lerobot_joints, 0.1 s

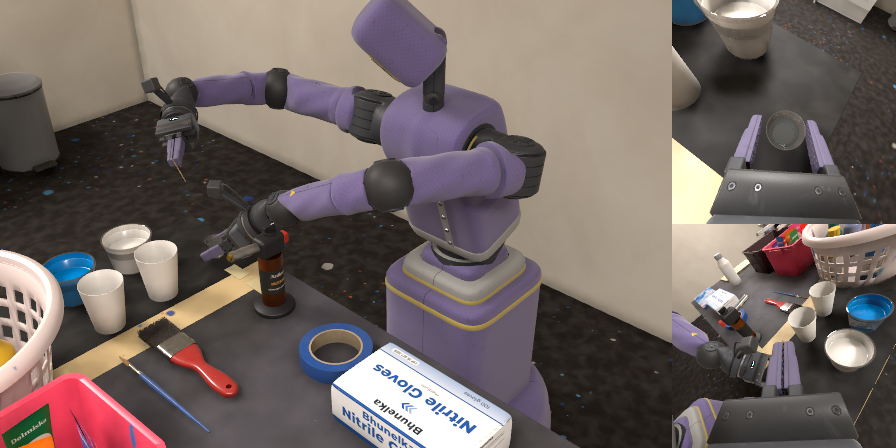R joints -55 94 85 85 150 -58 -50, 471 -304 188, 62 72 -30, 69 -69 -22, 1. L joints 119 -14 -119 75 49 -19 -109, 454 -241 19, 40 -72 -57, -87 -49 0, 49. Torso joints 71. Camera 1104 794 792, -58 -63 -52, -72 70 -4
{"right_j1.pos": -54.6, "right_j2.pos": 94.4, "right_j3.pos": 85.1, "right_j4.pos": 84.5, "right_j5.pos": 149.9, "right_j6.pos": -57.8, "right_j7.pos": -49.6, "right_grip.pos": 1, "left_j1.pos": 118.7, "left_j2.pos": -13.7, "left_j3.pos": -119.4, "left_j4.pos": 74.5, "left_j5.pos": 49.5, "left_j6.pos": -18.6, "left_j7.pos": -109.0, "left_grip.pos": 72, "t1.pos": 70.8}

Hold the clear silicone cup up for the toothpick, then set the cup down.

{"right_j1.pos": -54.6, "right_j2.pos": 94.4, "right_j3.pos": 85.1, "right_j4.pos": 84.5, "right_j5.pos": 149.8, "right_j6.pos": -57.8, "right_j7.pos": -49.6, "right_grip.pos": 0, "left_j1.pos": 118.7, "left_j2.pos": -13.7, "left_j3.pos": -119.3, "left_j4.pos": 74.6, "left_j5.pos": 49.4, "left_j6.pos": -18.7, "left_j7.pos": -109.0, "left_grip.pos": 66, "t1.pos": 70.8}
